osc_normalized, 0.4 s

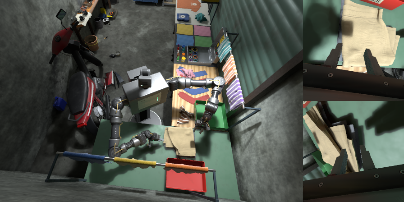R 418 -4 869, 35 61 -71, -36 -61 -70, 30. L 508 310 1006, 27 -36 -89, -56 -81 16, 50. Base. Camera 673 -253 2278, -43 22 -88, 42 91 2

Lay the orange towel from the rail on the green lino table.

[-0.032, -0.149, 0.260, 0.000, 0.000, 0.000, 0.39, 0.000, 0.000, 0.000, 0.000, 0.000, 0.000, 0.08, 0.000, 0.000, 0.000]
